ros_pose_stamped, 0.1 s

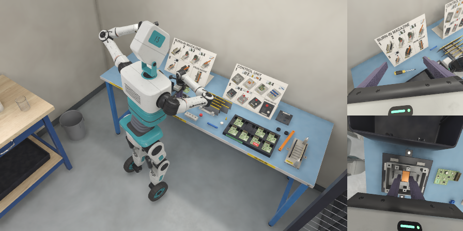R 382 25 24, 0 0 -100, 97 26 0, 29. L 434 298 368, 63 -11 -77, -17 -99 0, 128. Base. Camera -705 -1050 1505, 47 48 -74, 75 -66 4
right_pose: {position: {x: 0.3821, y: 0.0254, z: 0.0239}, orientation: {x: 0.608, y: 0.794, z: 0.001, w: 0.000}}
right_gripper: {position: 0.0288}
left_pose: {position: {x: 0.4340, y: 0.2979, z: 0.3677}, orientation: {x: 0.936, y: -0.080, z: 0.342, w: 0.029}}
left_gripper: {position: 0.1280}
base: {forward: 0.0000, left: 0.0000, turn_left: 0.000}

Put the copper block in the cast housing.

right_pose: {position: {x: 0.3821, y: 0.0254, z: 0.0364}, orientation: {x: 0.608, y: 0.794, z: 0.001, w: 0.000}}
right_gripper: {position: 0.0289}
base: {forward: 0.0000, left: 0.0000, turn_left: -0.001}
